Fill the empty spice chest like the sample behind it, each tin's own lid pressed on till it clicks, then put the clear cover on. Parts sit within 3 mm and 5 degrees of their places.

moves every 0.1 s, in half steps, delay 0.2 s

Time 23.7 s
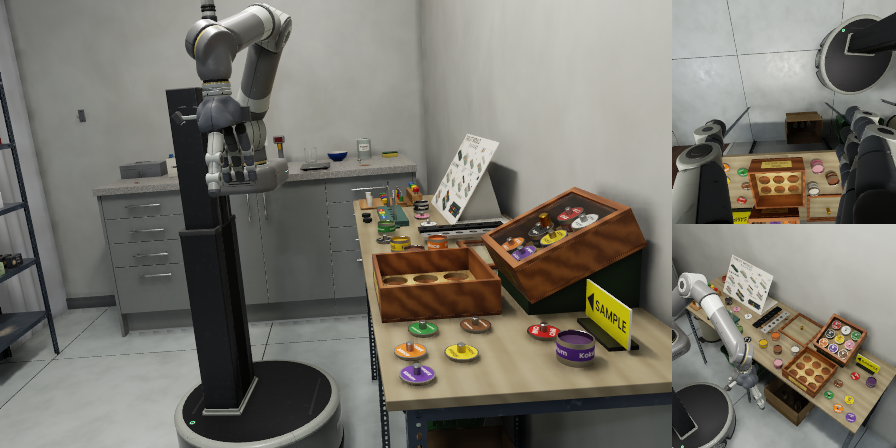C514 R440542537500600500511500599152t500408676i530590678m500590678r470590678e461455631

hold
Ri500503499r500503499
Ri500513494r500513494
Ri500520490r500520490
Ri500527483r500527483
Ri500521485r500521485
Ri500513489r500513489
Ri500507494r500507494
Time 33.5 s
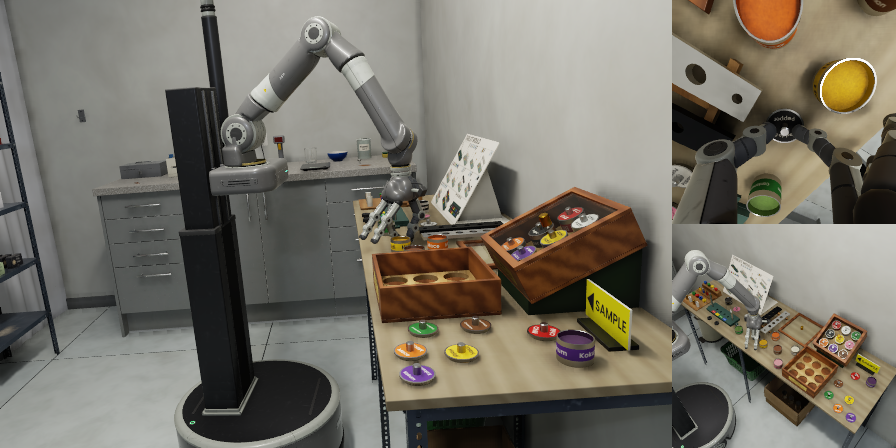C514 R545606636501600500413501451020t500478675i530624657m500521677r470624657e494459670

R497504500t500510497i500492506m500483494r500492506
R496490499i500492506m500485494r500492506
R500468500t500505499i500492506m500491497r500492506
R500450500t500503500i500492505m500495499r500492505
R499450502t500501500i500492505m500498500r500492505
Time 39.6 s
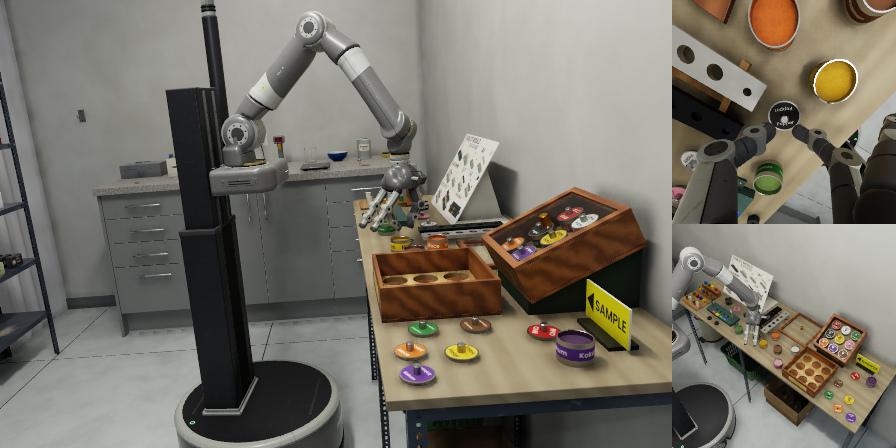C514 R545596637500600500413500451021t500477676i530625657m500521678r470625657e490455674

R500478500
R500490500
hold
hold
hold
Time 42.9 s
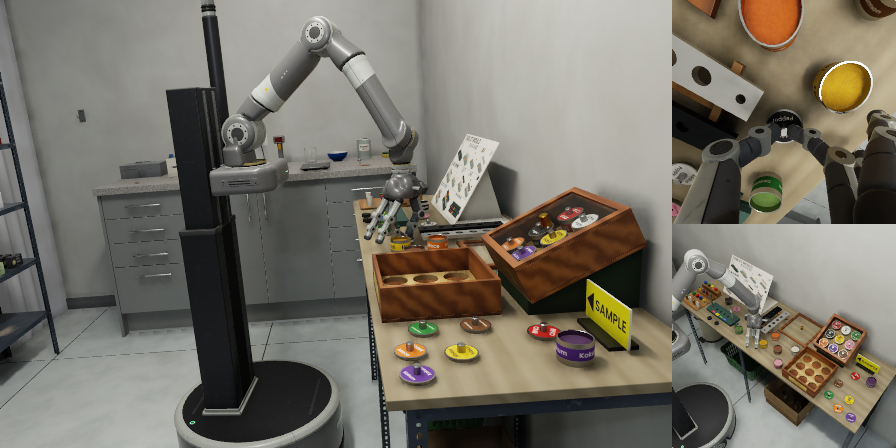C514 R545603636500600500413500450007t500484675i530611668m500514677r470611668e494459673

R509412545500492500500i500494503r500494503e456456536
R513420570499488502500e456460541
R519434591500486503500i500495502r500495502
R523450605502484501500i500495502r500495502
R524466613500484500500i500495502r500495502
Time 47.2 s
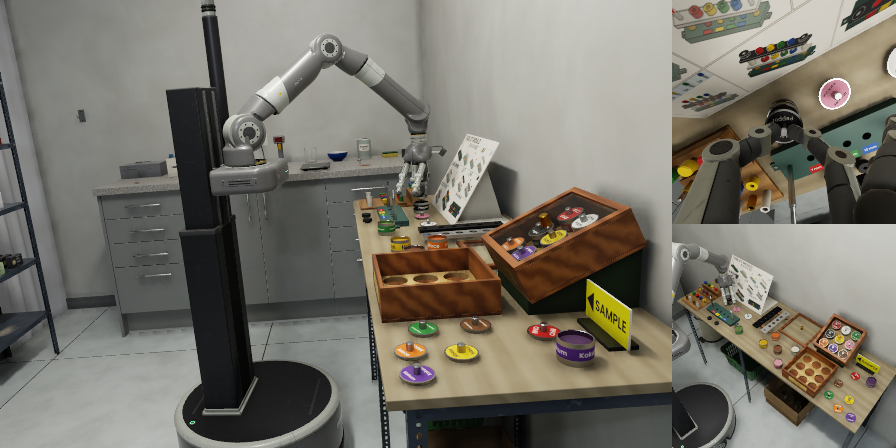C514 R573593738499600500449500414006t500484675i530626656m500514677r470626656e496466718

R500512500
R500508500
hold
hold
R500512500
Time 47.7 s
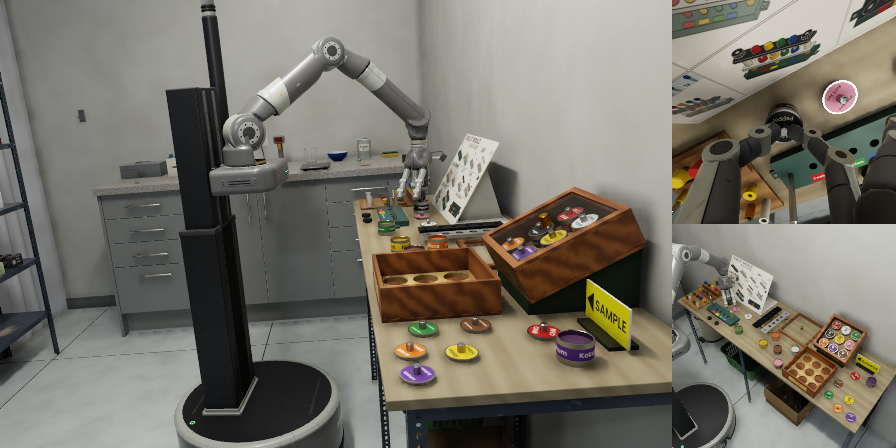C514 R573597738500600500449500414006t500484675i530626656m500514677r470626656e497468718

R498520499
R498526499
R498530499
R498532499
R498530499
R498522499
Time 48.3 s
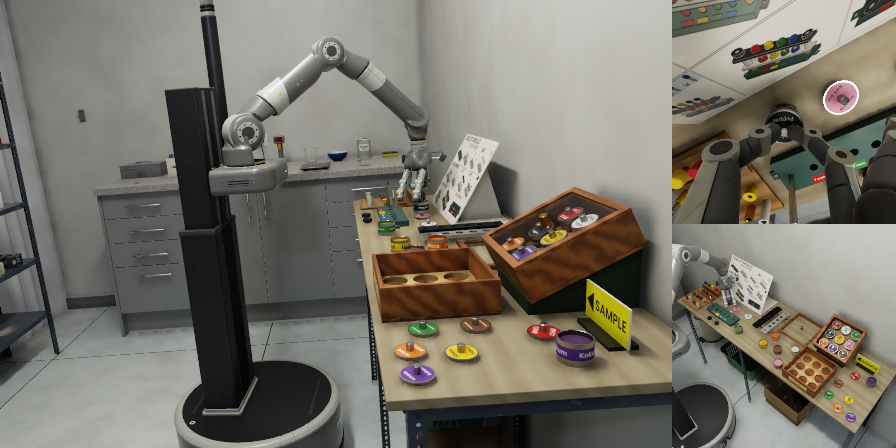C514 R573598738501600500449501414006t500484674i530626656m500514677r470626656e497468718

R498514499
R498508499
R498502499
hold
hold
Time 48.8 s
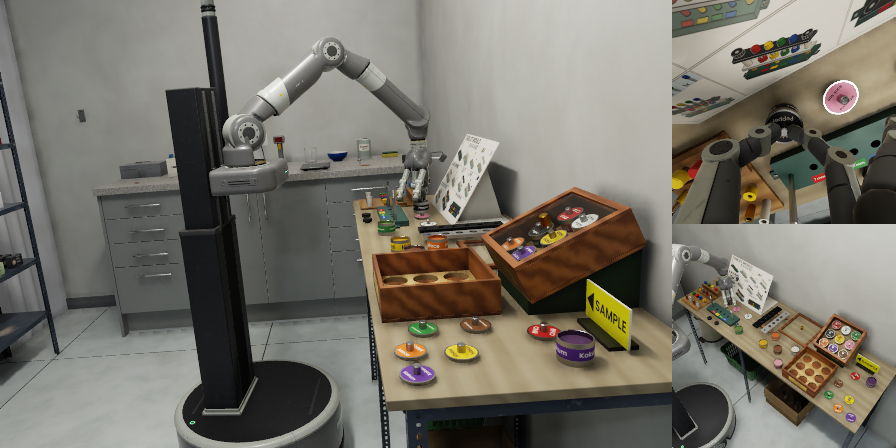C514 R573597738500600500449500414006t500484674i530626656m500514677r470626656e497468718

R498500499
R500494500
R500478500
R497454500
R490428502500494500500
R479410509500488500500
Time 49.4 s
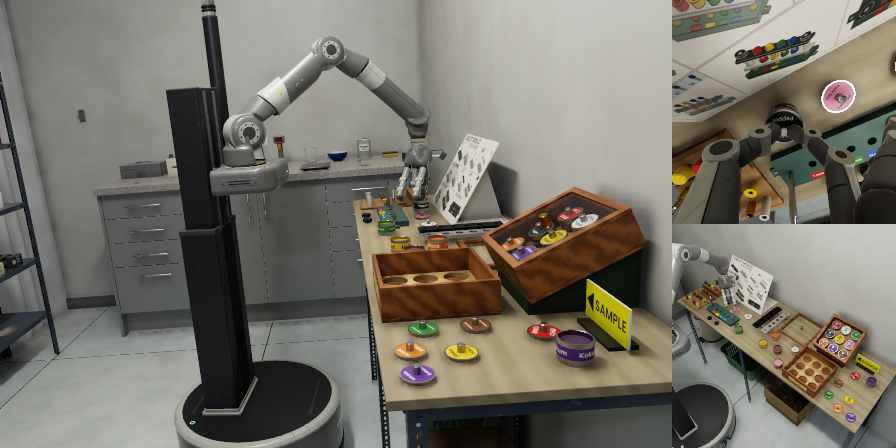C514 R573594738500600500449500414006t500484674i530626656m500514677r470626656e496467718

R459406517500484500500
R439412524500482500500
R420426531499478502500
R406442538499476502500
R398456541499474502500
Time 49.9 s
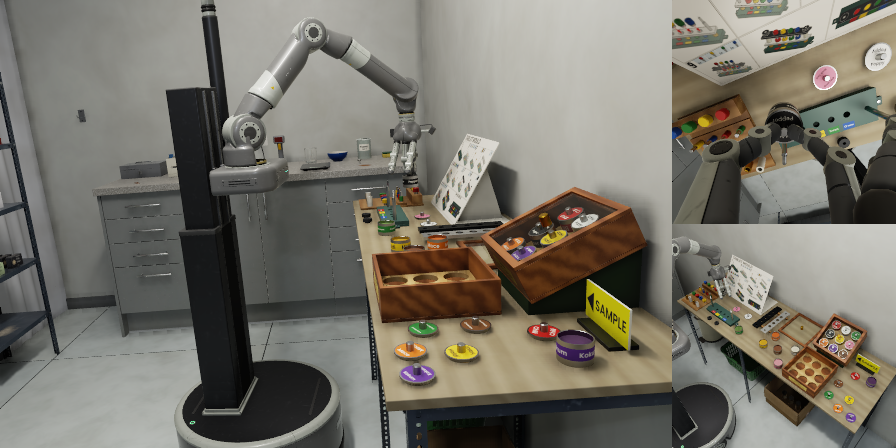C514 R562571742501600500461501408006t500484674i530626656m500514677r470626656e483453716

R392466542500474503500
R391478543500472503500
R390486545499472502500
R390492545499472502500
R387494545500472503500
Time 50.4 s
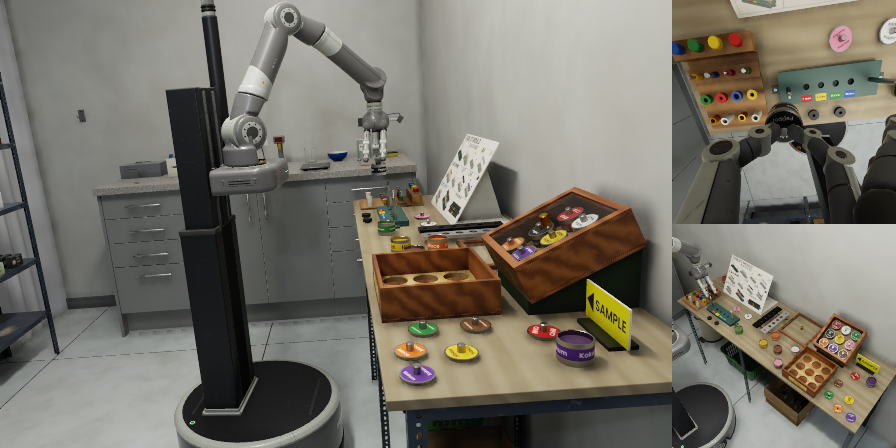C514 R533561754501600500486500401006t500484674i530626656m500514677r470626656e463439712

R388496543500470503500
R390498542500472500500
R388500543500472500500
R390500545500472503500
R390500545500474503500
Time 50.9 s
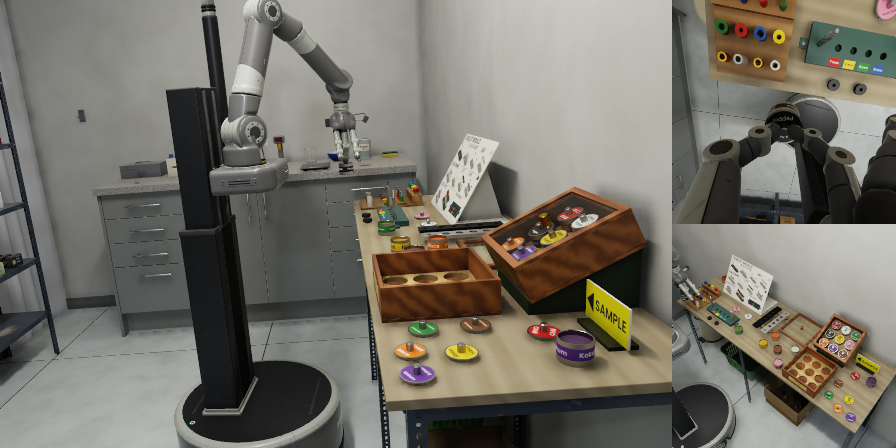C514 R503560766501600500513500401006t500484674i530626656m500514677r470626656e448433709

R390500545500476503500
R388500543499478502500
R394500543500480500500
R408506536502484501500
R424512529502488501500
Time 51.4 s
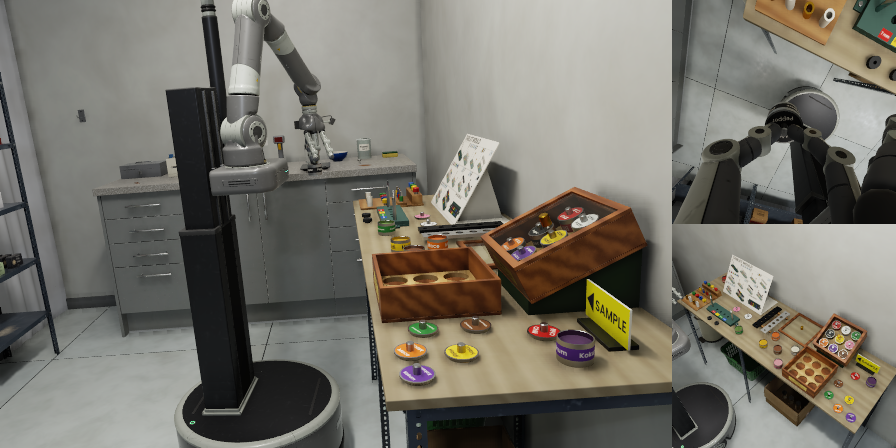C514 R472560779501600499536499407006t500484674i530626656m500514677r470626656e439431708

R452518519500492503500
R474522512500496503500
R490514505
R497504500
hold
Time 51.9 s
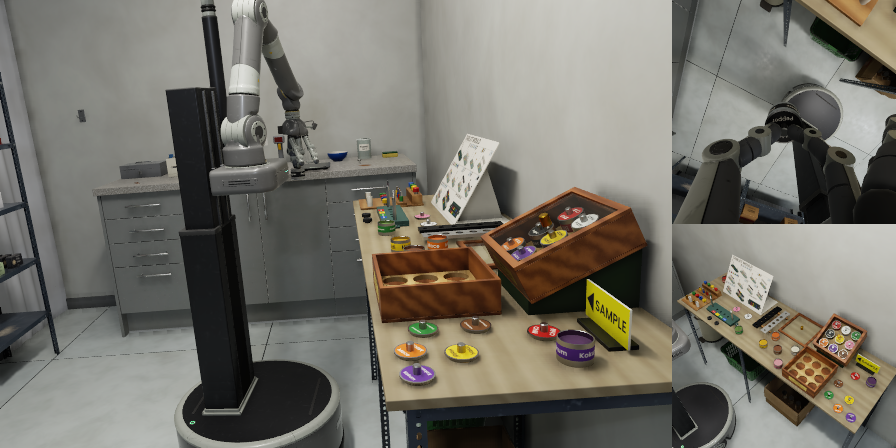C514 R457565785500600500544500410006t500484674i530626656m500514677r470626656e437432711

hold
hold
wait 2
B500500498
B500500493
B500500486
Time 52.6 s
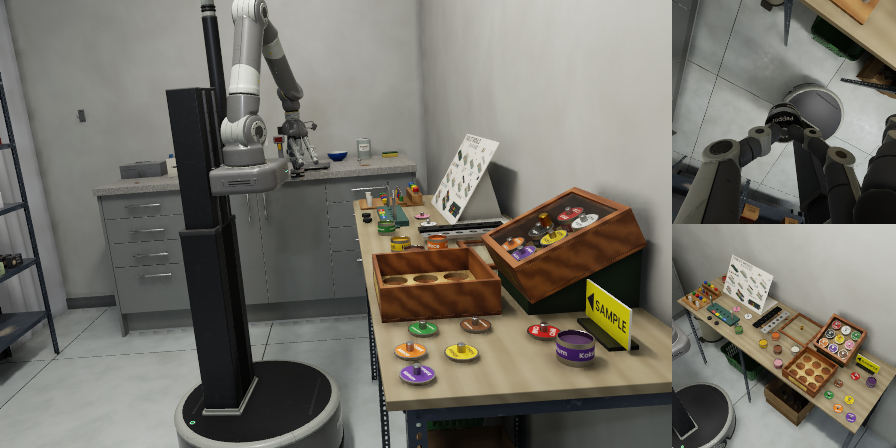C514 R457565785500600500544500410006t500484674i530626656m500514677r470626656e437432712

B500500478
R501500498 B500500470
B500500463
R501498498 B500500457
R501498498 B500500451
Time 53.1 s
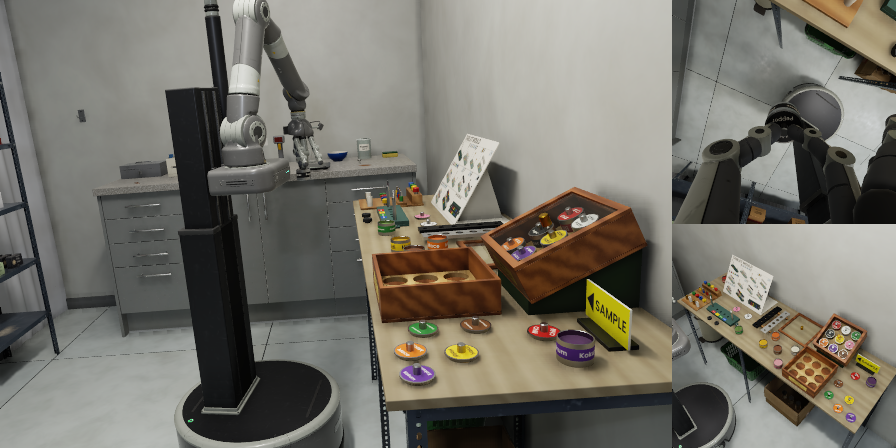C514 R465565781500600500537500407006t500484674i530626656m500514677r470626656e438432710

B500500445
B500500440
B500500435
B500500430
B500500426
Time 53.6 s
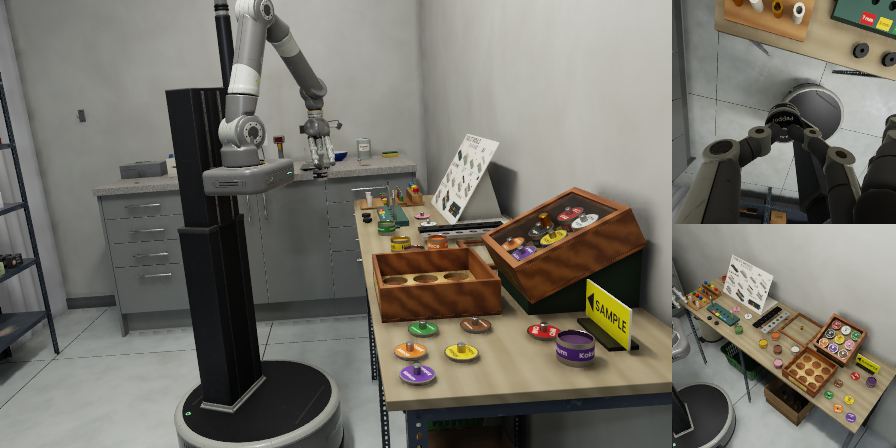C514 R482565768500600500517500401006t500484674i530626656m500514677r470626656e442432704

B500500423
B500500421
B500500419
B500500418
R500500497 B500500418
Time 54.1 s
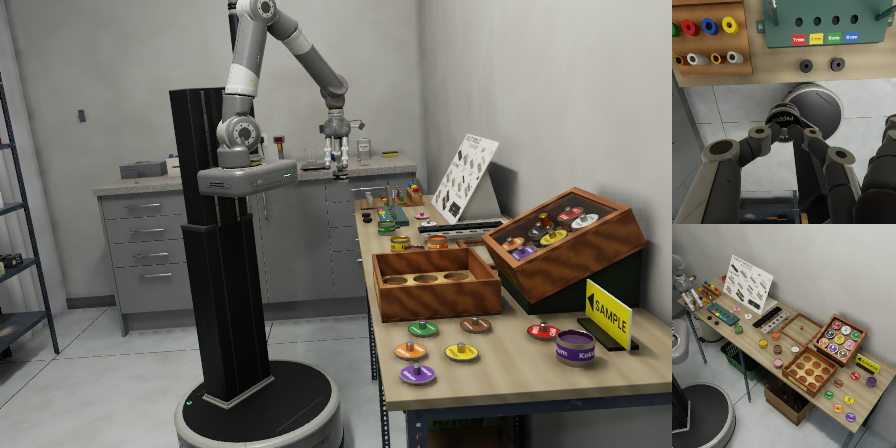C514 R502565743500600500487500401006t500484674i530626656m500514677r470626656e445432695

B500500418
B500500419
B500500420
B500500423
B500500426
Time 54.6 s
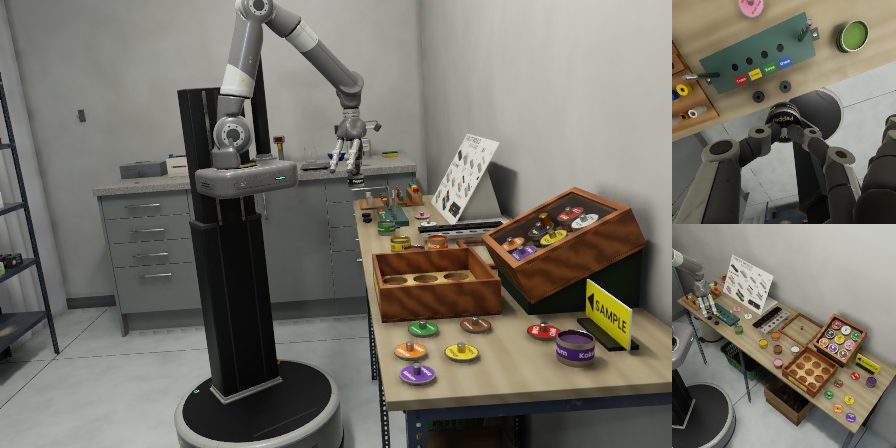C514 R514565712500600500457500410006t500484674i530626656m500514677r470626656e445432684

B500500429
B500500433
B500500438
R500498503 B500500443
B500500449
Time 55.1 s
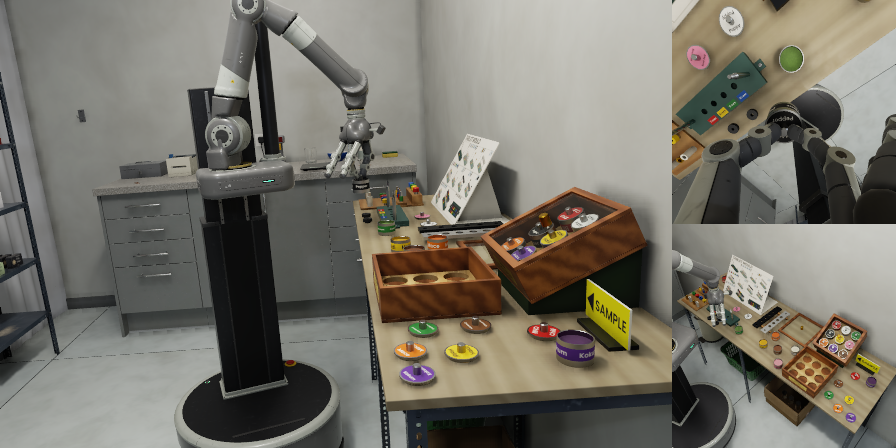C514 R516565683500600500434500424006t500484674i530626656m500514677r470626656e442432674

B500500456
B500500462
B500500469
B500500476
B500500484
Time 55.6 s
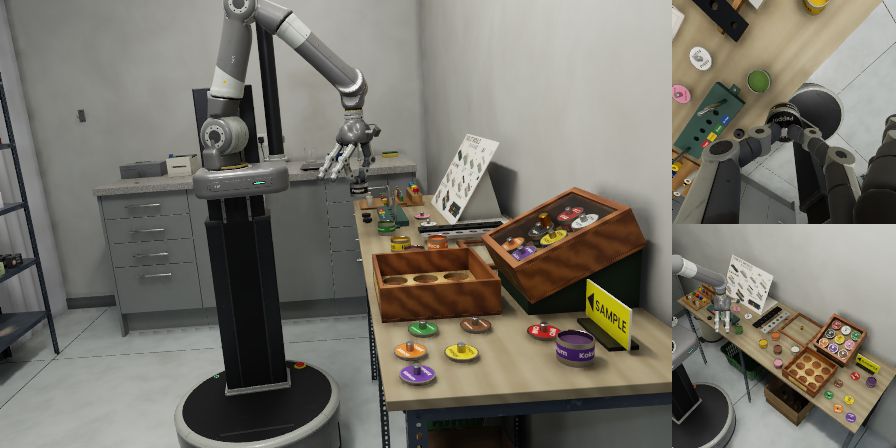C514 R514565665500600500422500437006t500484674i530626656m500514677r470626656e438432669

R500500503 B500500491
hold
hold
hold
B501500500
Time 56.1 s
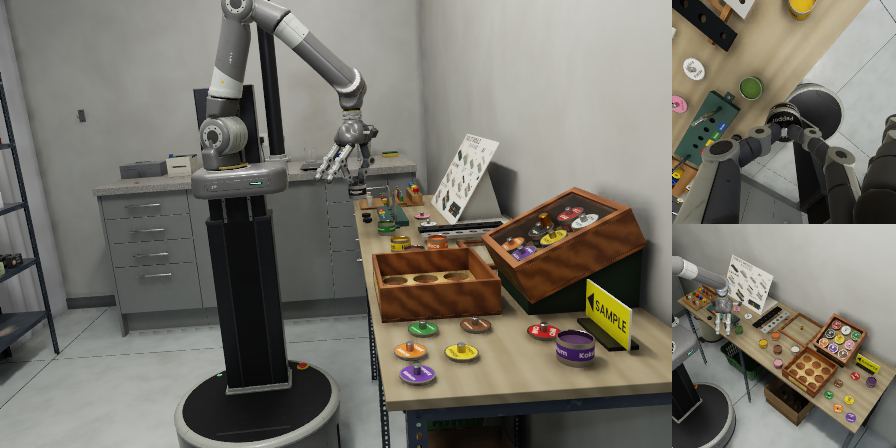C514 R513565661500600500420500441006t500484674i530626656m500514677r470626656e437432667

B506500500
B514500499
B522500499
B529500499
B536500499
B542500499
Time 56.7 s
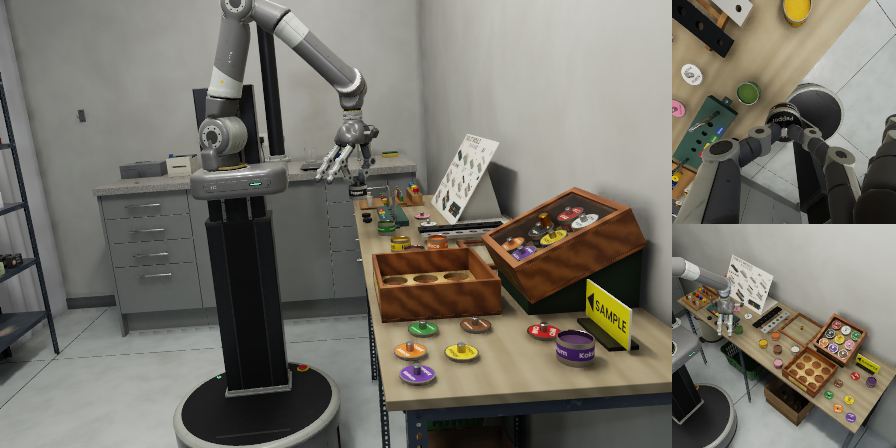C514 R513565655500600500420500441006t500484674i530626656m500514677r470626656e437432662

B548500498
B553500498
B558500498
B562500498
B566500498
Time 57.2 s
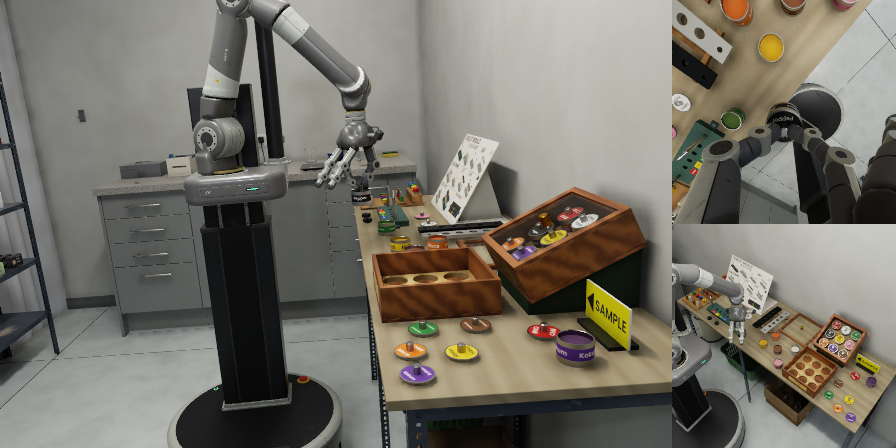C514 R514565631500600500419500441006t500484674i530626656m500514677r470626656e439432637

B568500497
B570500497
B570500497
B570500498
B570500498
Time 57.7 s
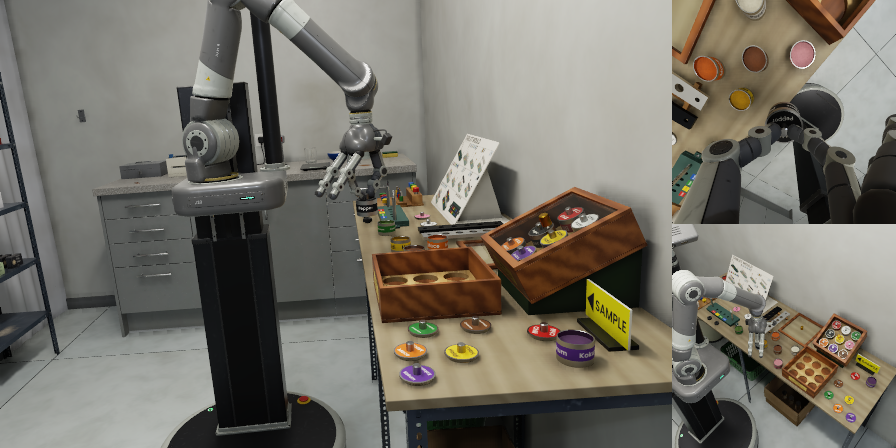C514 R517565593500600500419500442006t500484674i530626656m500514677r470626656e441432601

B568500498
B565500497
B562500497
B558500498
B553500498
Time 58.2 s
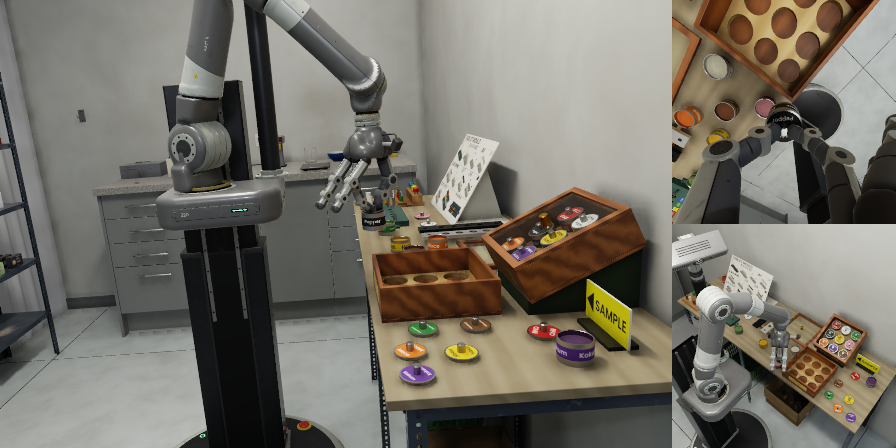C514 R518565554500600500418500442006t500484674i530626656m500514677r470626656e443432563

B548500498
B542500498
B535500499
B528500499
B521500500
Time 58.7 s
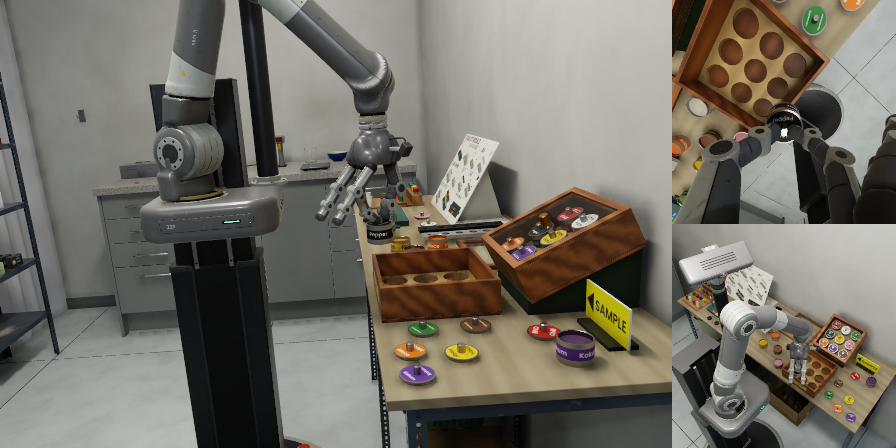C514 R520565525500600500418500443006t500484674i530626656m500514677r470626656e444432534

B514500500
hold
hold
hold
hold
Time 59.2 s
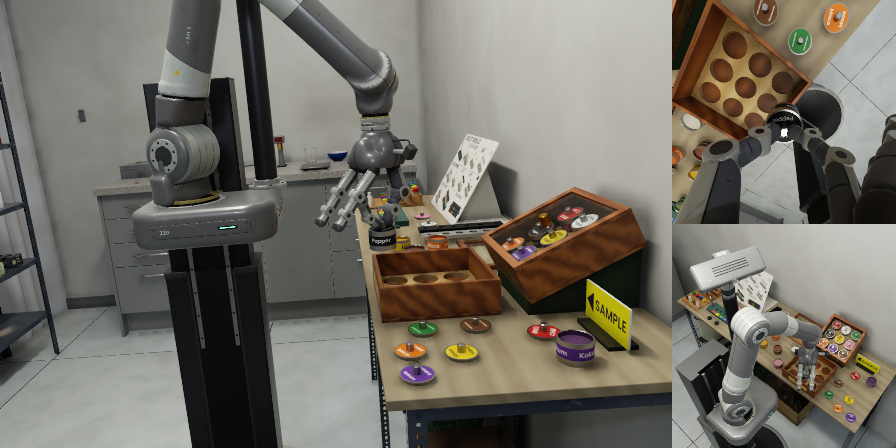C514 R520565515500600501418500443006t500484674i530626656m500514677r470626656e445432524

hold
hold
hold
hold
R514500517500498500500
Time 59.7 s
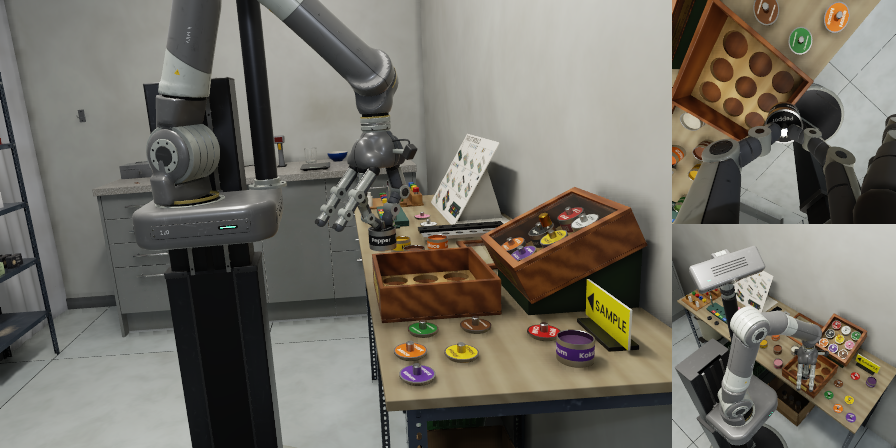C514 R520565516500600500418500443006t500484674i530626656m500514677r470626656e445432524

R535500539500494500500
R557500563500486500500
R569500579500478500500
R572504581500474500500
R569514576500476500500
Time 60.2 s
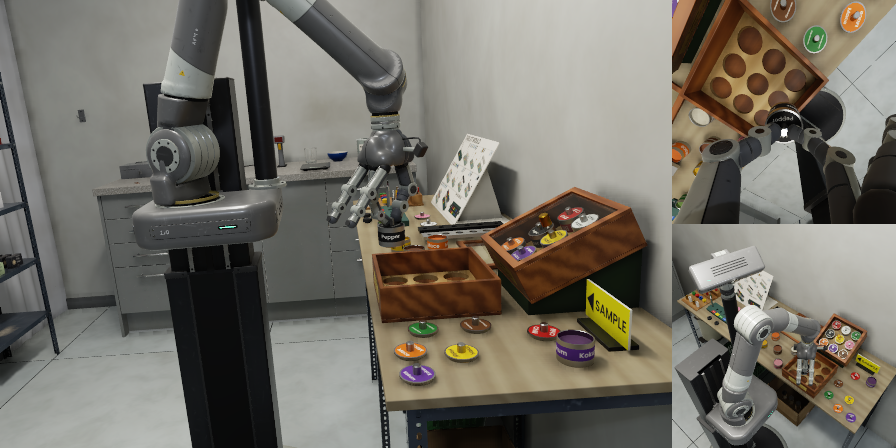C514 R527565523500600500421500439006t500484674i530626656m500514677r470626656e450434524

R554528560501482498500
R537536540501488498500
R517534520500494497500
R505528507
R498518499
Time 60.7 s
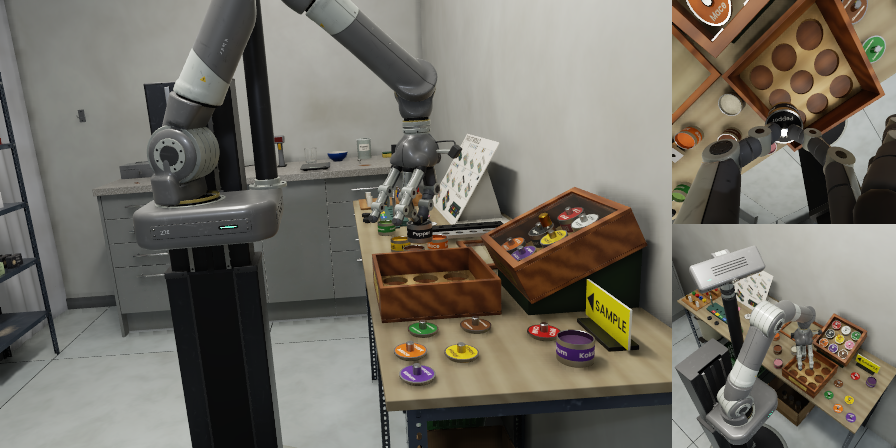C514 R544570541499600500434499425006t500484674i530626656m500514677r470626656e467441526

hold
R498500499
hold
hold
hold
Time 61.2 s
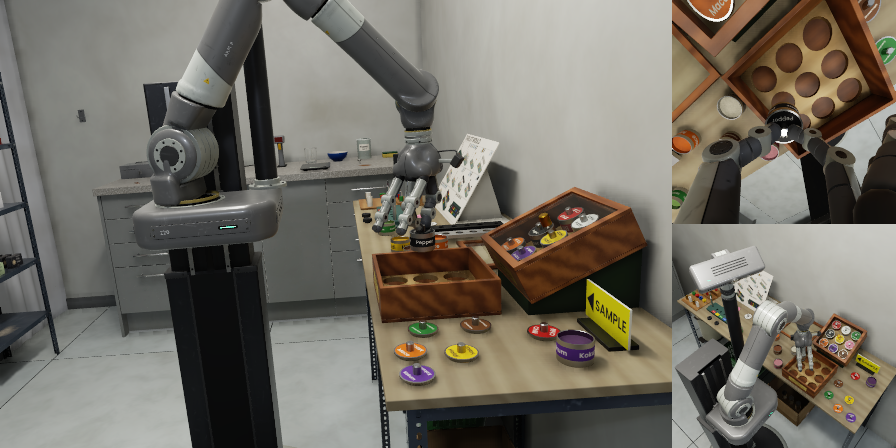C514 R544575542500600500435500424006t500484674i530626656m500514677r470626656e470443526

R503516500
R506536500
R506554500
R504560498
R501556498
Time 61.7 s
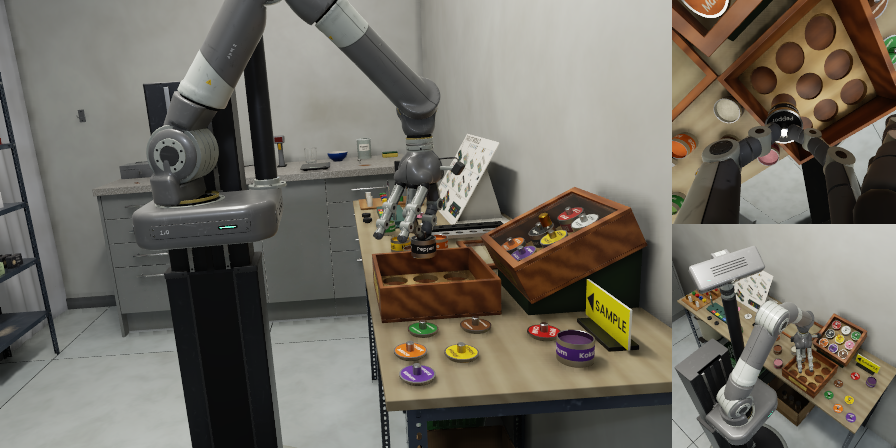C514 R545580542500600500435500424006t500484674i530626656m500514677r470626656e472445526

R500546500
R498534499
R497524500
R497518500
R499514502
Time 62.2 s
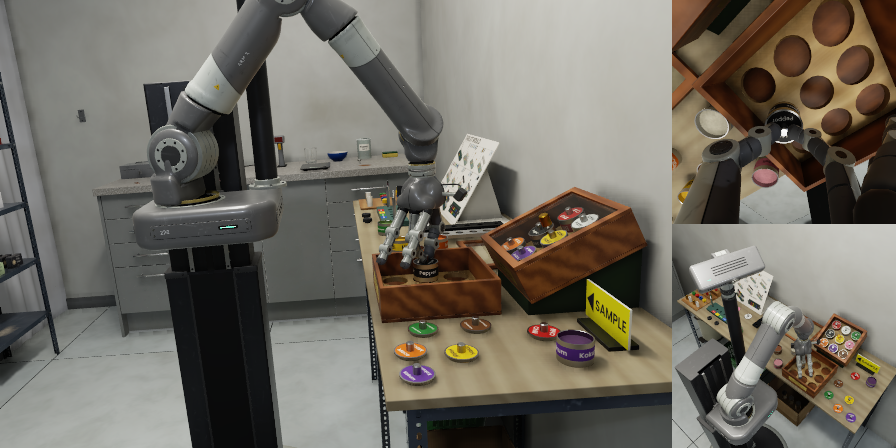C514 R545593541500600500435500424006t500484674i530626656m500514677r470626656e481451526

R499508502
hold
R497502500
hold
Rt500520490m500467482
R497500500t500507497m500488495
Rt500499500m500501500
R499498502t500498500m500502500
Rt500497500m500503500
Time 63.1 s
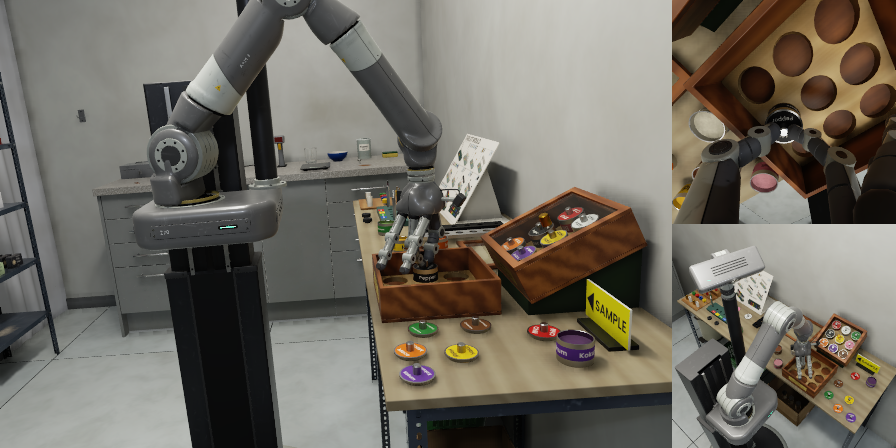C514 R545596542500600500435500424008t500483675i530626656m500515677r470626656e482452526

R500496500t500496500m500503500
R498494499t500492500i500499501m500508500r500499501
Rt500494501
R500498500m500505500
Rt500498501
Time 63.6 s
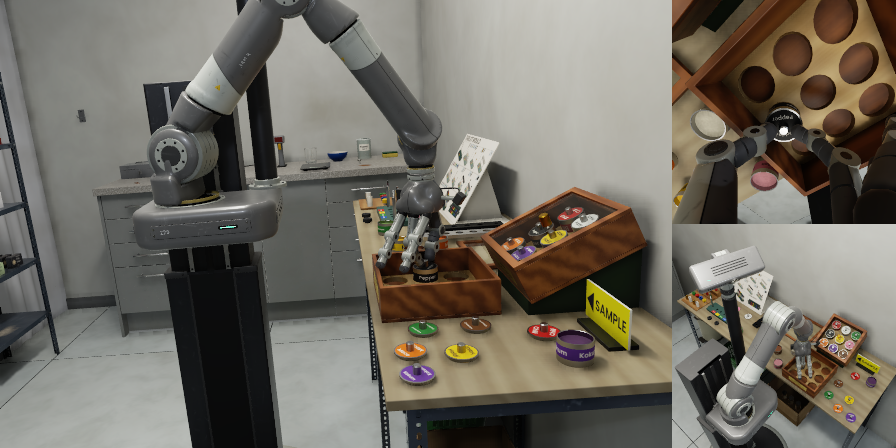C514 R545595542500600500435500424022t500477675i530626656m500521678r470626656e482451526

hold
R500496500t500502500m500497500
R498480499t500507498i500497502m500490497r500497502
R498464493t500502500i500499500m500498500r500499500
R494460473t500508498i500498502m500489497r500498502
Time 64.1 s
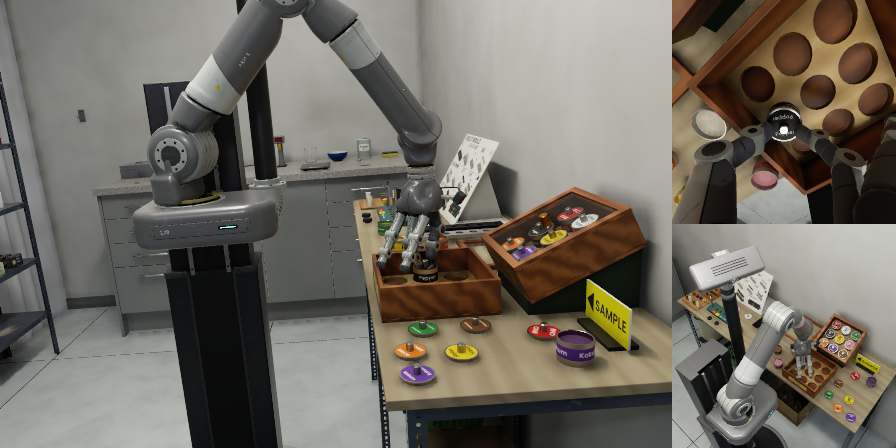C514 R545594542500600500435500424025t500475676i530625657m500523678r470625657e481451526

R489466445t500516494i500496504m500478491r500496504
R484478415t500503499i500500501m500497499r500500501
R480488392t500493502i500502498m500511504r500502498
R476496384m500514506
R475500383
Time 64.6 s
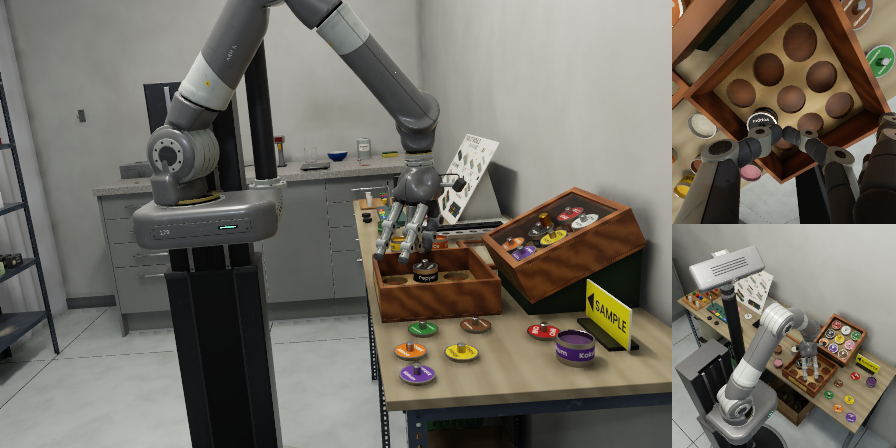C514 R542585527500600500435500424001t500485673i530622659m500509673r470622659e474446521

R476500384t500497501
R478500382e483504446
R478500382500498500500
R478500382
R476500384
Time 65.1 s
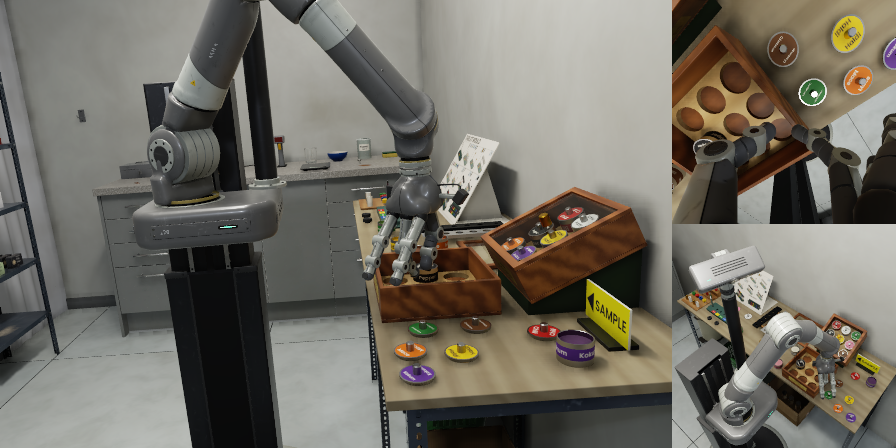C514 R535585495500600500435500424020t500477675i530624657m500520678r470624657e468445508

R476500384
R476500384
R478500385
R478500394
R481502406499500502500
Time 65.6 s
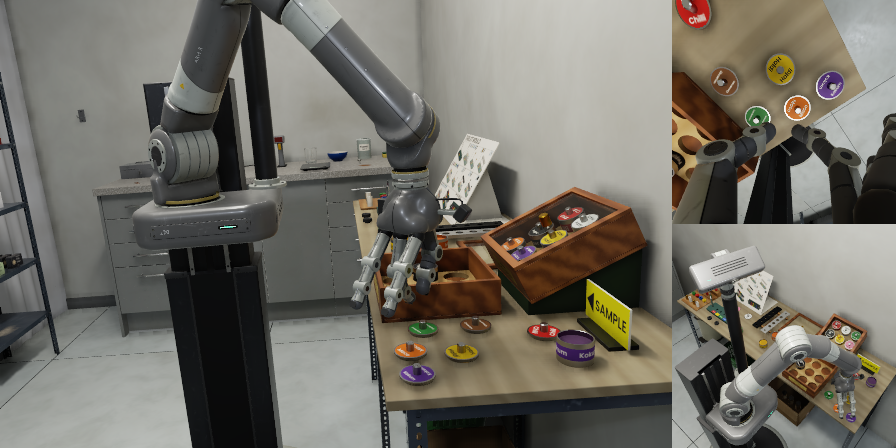C514 R529585463500600501435501424020t500477675i530624657m500520678r470624657e464448494

R485504423
R489508443
R493516468
R496520489
R498514499
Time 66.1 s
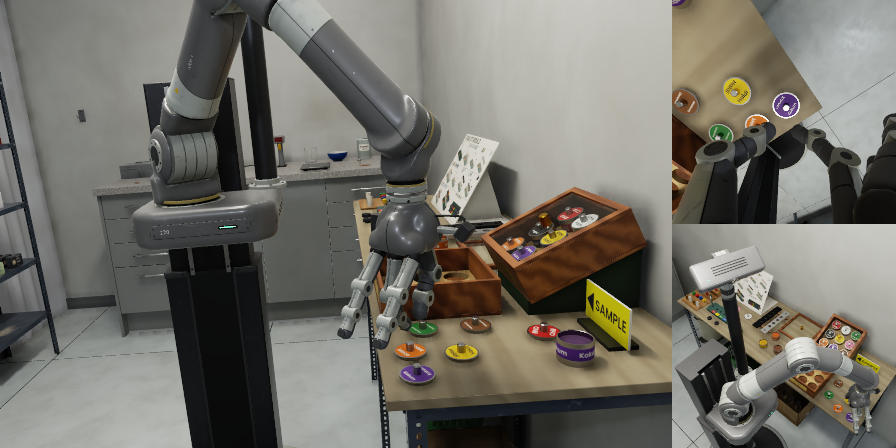C514 R524587442500600501435500424020t500477675i530624657m500520678r470624657e462453484

R500506500
hold
hold
hold
R502516501
R503536500
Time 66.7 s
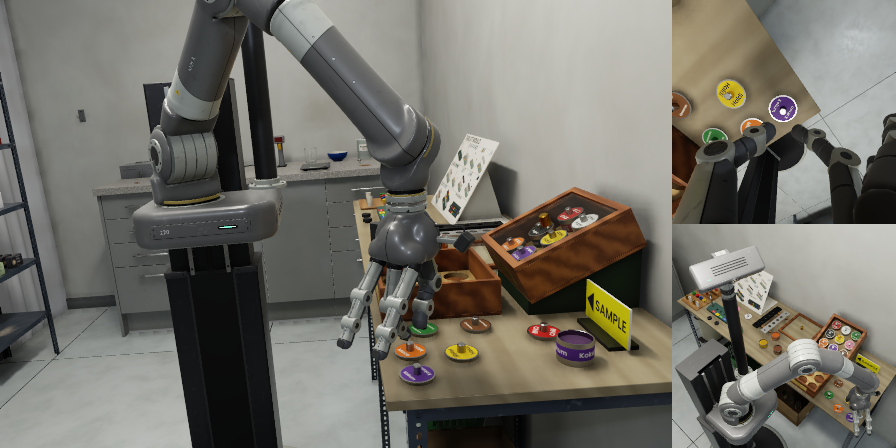C514 R524590441500600500435500424020t500477675i530624657m500520678r470624657e463455482

R506552500
R508558499
R506550500
R500536500e506520484
R497524500
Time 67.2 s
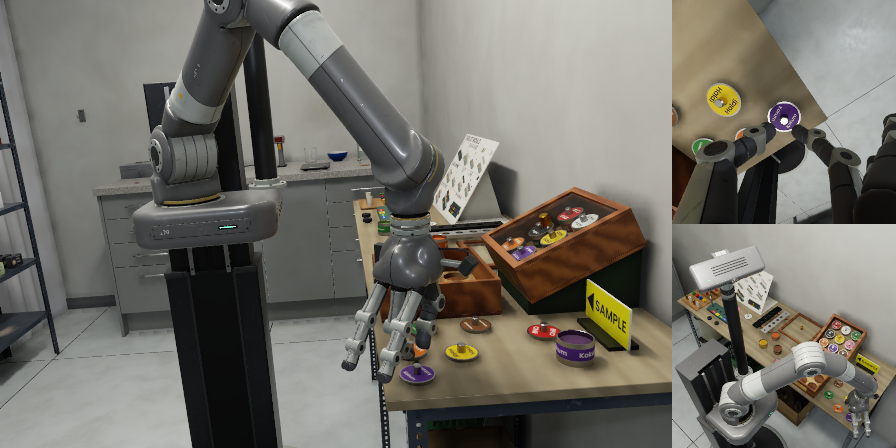C514 R526600441499600501436500424020t500477675i530624657m500520678r470624657e468461479

R497516500
R500508500
hold
hold
R500502500t500504500m500495500
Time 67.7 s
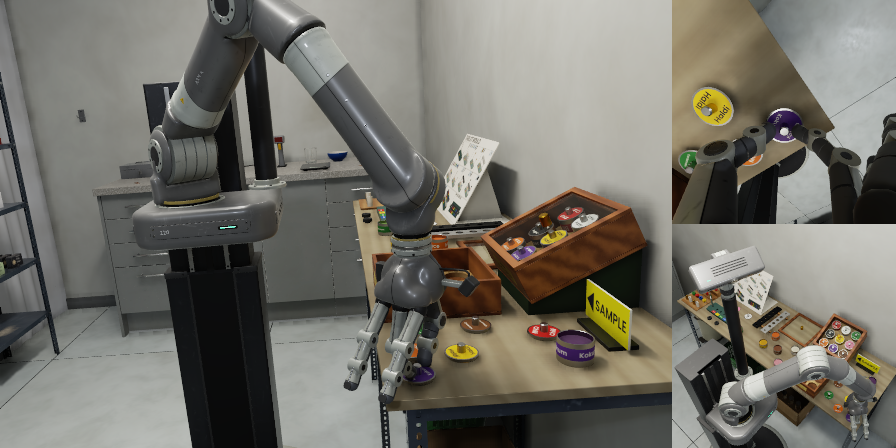C514 R525606441500600500435500424020t500477675i530624657m500521678r470624657e469464476

R500500500
Rm500495500
Rt500504500m500495500
Rt500504501m500495500
R502500501t500499500m500499499
Rt500509496i500497503m500483493r500497503
Rt500520490i500493505m500468482r500494505
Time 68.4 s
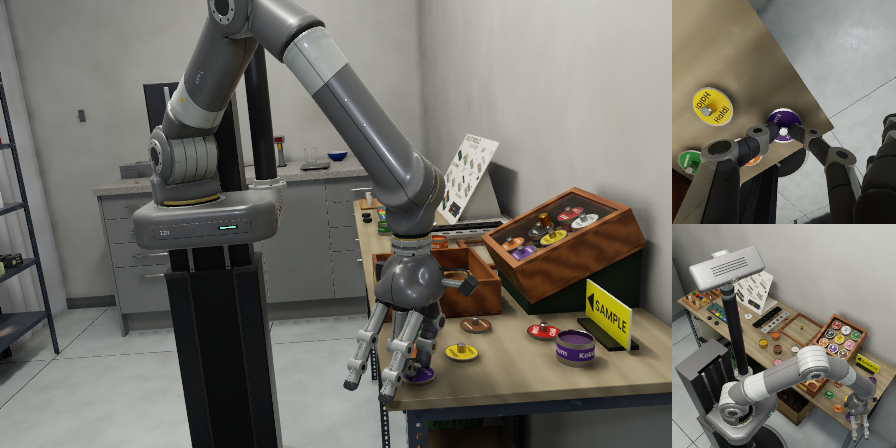C514 R525606441500600500435500424011t500481676i530624657m500516679r470624657e469464477

Rt500528485i500493506m500458474r500493506
Rt500527486i500492506r500492506
Rt500527486i500492506r500492506
Ri500492505r500492506
Ri500492505r500492505
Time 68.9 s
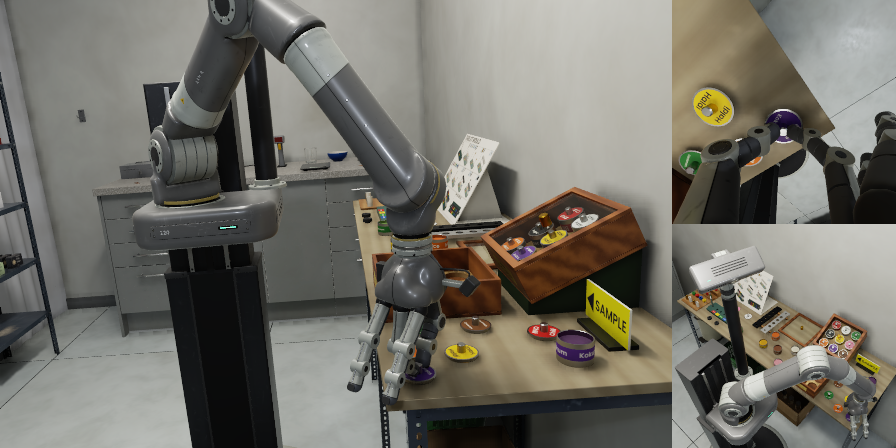C514 R526606441500600500435500424007t500483675i530617663m500513677r470617663e469464477

R497498500i500492505r500492505
Ri500492505r500492505
Ri500492505r500492505
Ri500491504r500492504
hold
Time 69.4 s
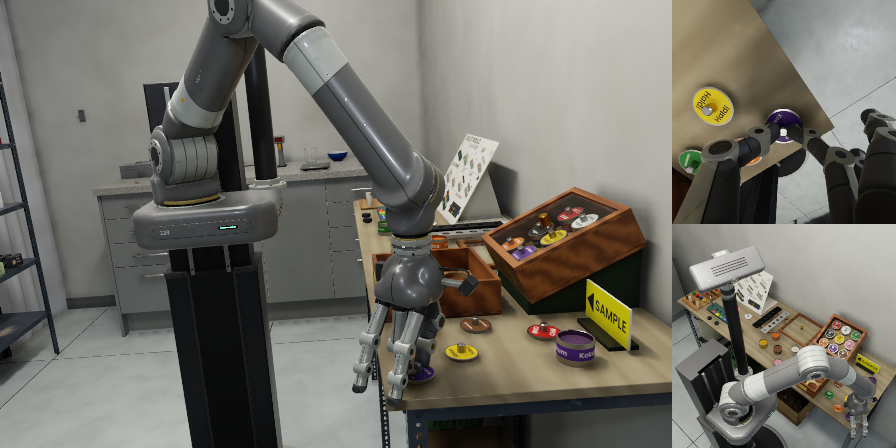C514 R525606441500600500435500424007t500483674i530605671m500513677r470605671e469464477

R500490500i500495502
R500474500r500497501
R504446501
R511416502
R530400505
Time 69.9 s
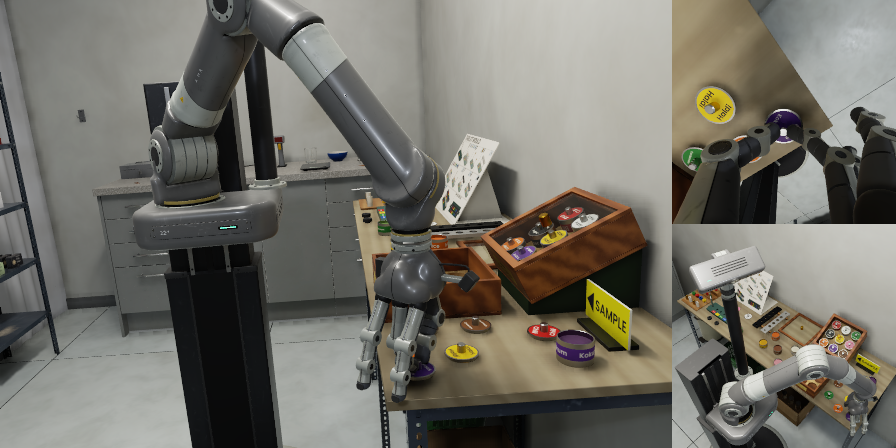C514 R525603441500600500435500424007t500483674i530595676m500513677r470596676e468462477

R557400510500500500500
R585418515
R608444519
R621470523
R627488525
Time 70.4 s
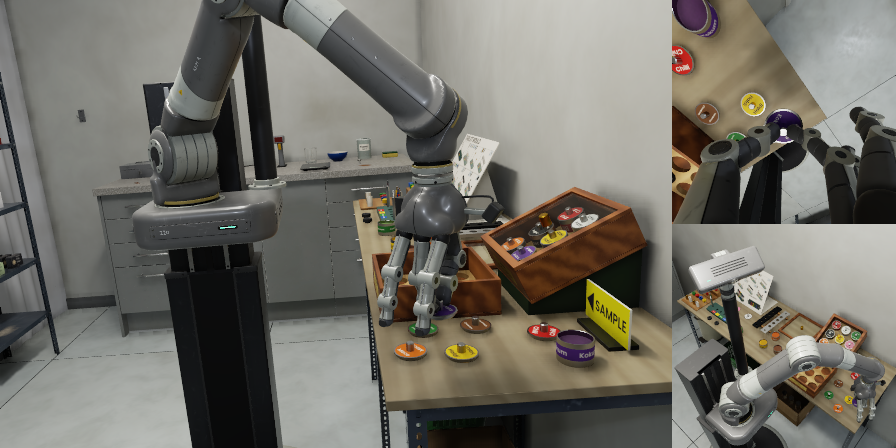C514 R538579443500600500435500424007t500483674i530594676m500513677r470595676e467455486

R622498524
R614502522
R598502519
R582504515
R556510509
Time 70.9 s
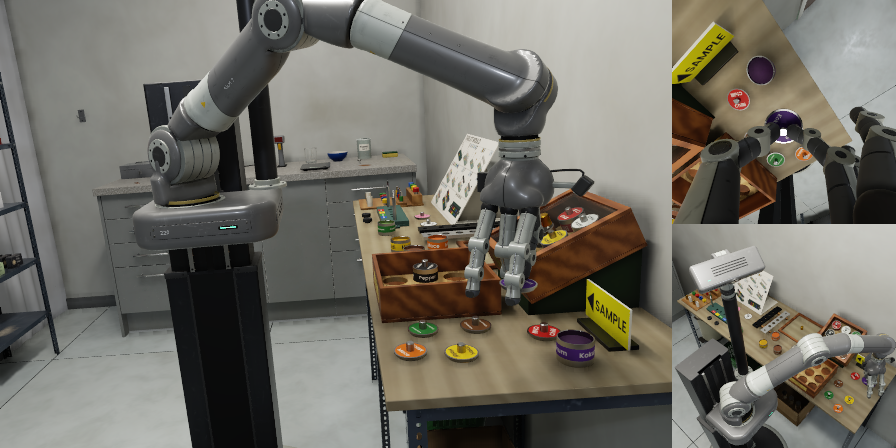C514 R571574449499600500435500424007t500483674i530594676m500513677r470595676e487472488

R526520504
R506520500
R500510500
R500502500
hold
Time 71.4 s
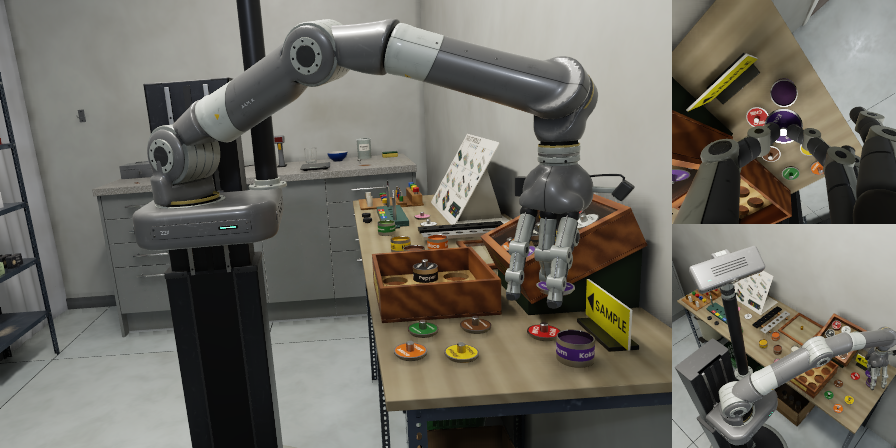C514 R583578451499600500435500424007t500483674i530594676m500513677r470595676e496485489

hold
Ri500508497m500460476r500509496
R500500500i500517491r500517490
Ri500517490r500517490
Ri500516489r500516489
Ri500516488r500514490
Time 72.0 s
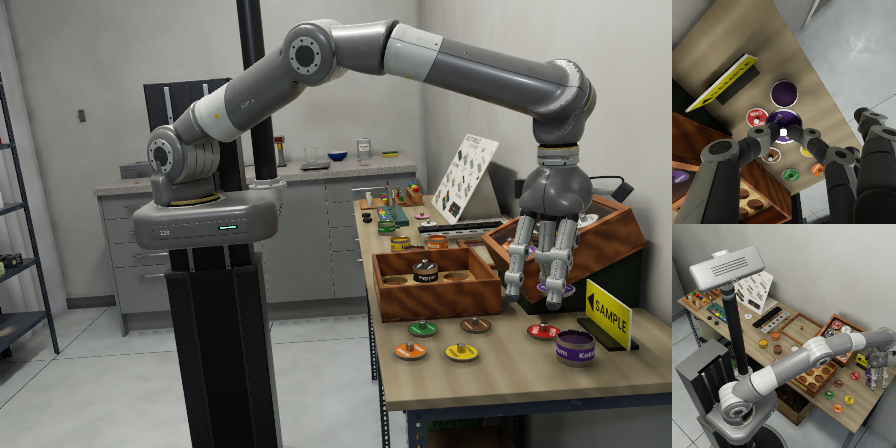C514 R583579451500600500435500424007t500483674i530603673m500513677r470603672e496484489

Rr500511492
Ri500508493r500508493
hold
hold
R504514495
